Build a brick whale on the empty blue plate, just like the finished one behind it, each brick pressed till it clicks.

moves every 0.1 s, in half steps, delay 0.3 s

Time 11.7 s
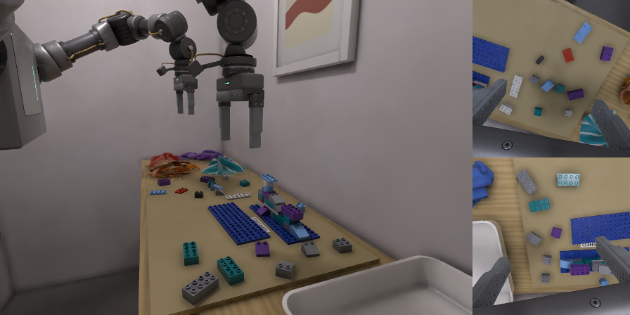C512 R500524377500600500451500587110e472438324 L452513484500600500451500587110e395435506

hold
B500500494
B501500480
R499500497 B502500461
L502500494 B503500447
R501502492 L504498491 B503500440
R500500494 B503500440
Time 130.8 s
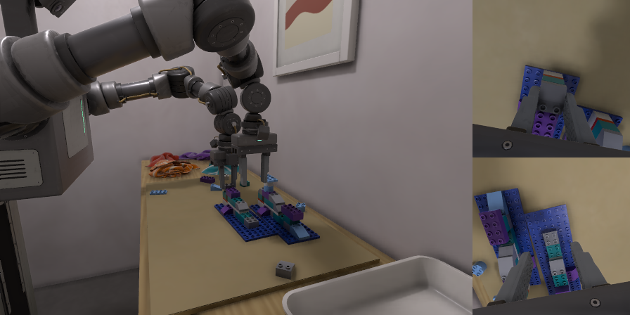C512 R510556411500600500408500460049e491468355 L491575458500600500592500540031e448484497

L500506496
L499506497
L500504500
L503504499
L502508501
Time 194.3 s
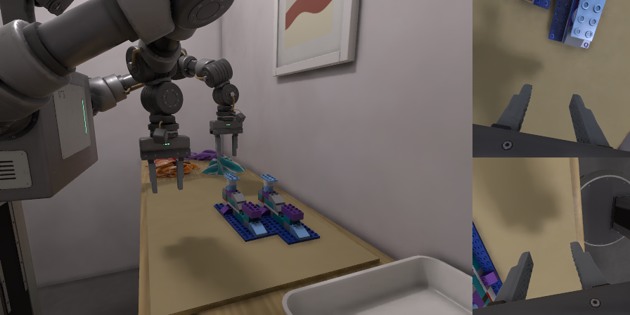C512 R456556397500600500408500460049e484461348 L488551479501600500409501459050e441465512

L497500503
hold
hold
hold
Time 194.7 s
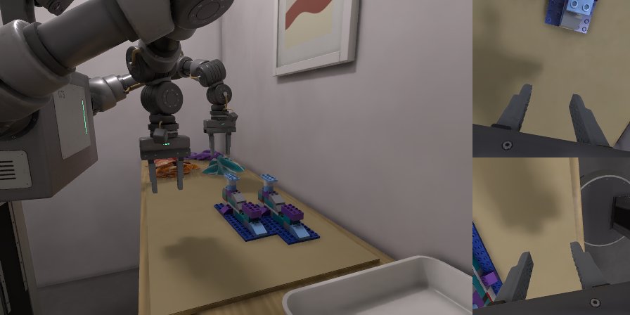C512 R456556397500600500408500460049e484461348 L483551483500600500409500459050e436465519

hold
hold
hold
hold
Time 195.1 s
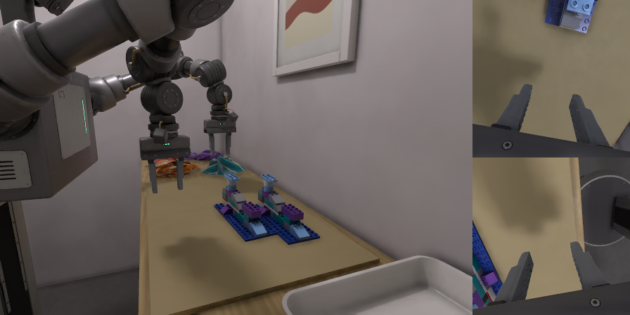C512 R456556397500600500408500460049e483461348 L483551483500600500409500459050e436465519

hold
hold
hold
hold
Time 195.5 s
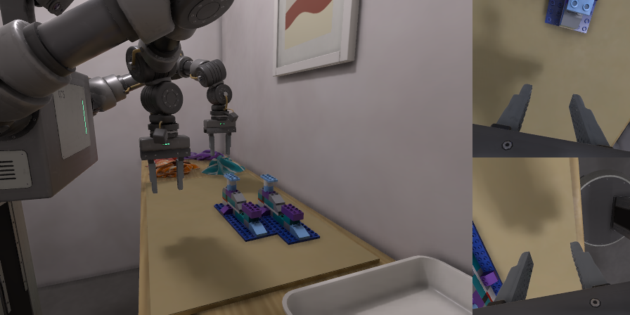C512 R456556397500600500408500460049e483461348 L483551483500600500409500459050e436465519

done
